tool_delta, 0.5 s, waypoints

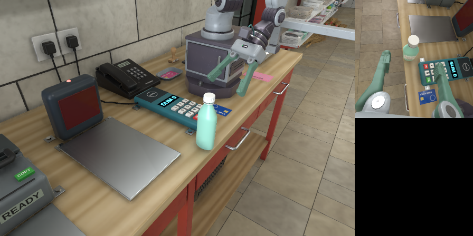R 136 290 594, -56 72 -41, -56 3 83, 100. Camera 466, 1 57 82, 100 -1 0

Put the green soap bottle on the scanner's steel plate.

R460497537499508495500
